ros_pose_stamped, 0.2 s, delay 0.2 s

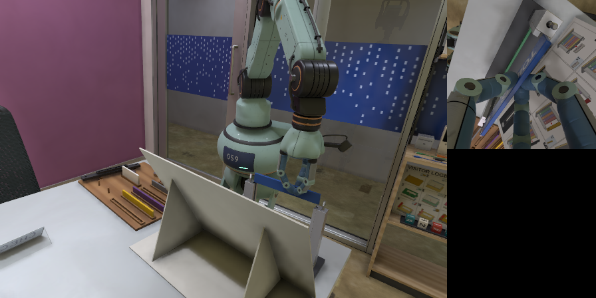R 415 333 201, -4 1 -100, 99 -12 -4, 1, tips 0 -13 146, 5 4 146, -5 4 146. Base. Camera 994 461 491, -82 -47 -34, -52 85 7
pose: {position: {x: 0.4148, y: 0.3330, z: 0.2013}, orientation: {x: -0.749, y: -0.663, z: 0.011, w: 0.017}}
gripper: {position: 0.0010}
thumb: {thumb_x: 0.0000, thumb_y: -0.0128, thumb_z: 0.1461}
index: {index_x: 0.0051, index_y: 0.0035, index_z: 0.1456}
middle: {middle_x: -0.0054, middle_y: 0.0035, middle_z: 0.1456}
base: {forward: 0.0000, left: 0.0000, turn_left: 0.000}

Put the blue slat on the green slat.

pose: {position: {x: 0.4143, y: 0.3311, z: 0.1946}, orientation: {x: -0.749, y: -0.663, z: 0.011, w: 0.017}}
gripper: {position: 0.0126}
thumb: {thumb_x: 0.0000, thumb_y: 0.0056, thumb_z: 0.1358}
index: {index_x: -0.0157, index_y: -0.0090, index_z: 0.1289}
middle: {middle_x: 0.0154, middle_y: -0.0090, middle_z: 0.1289}
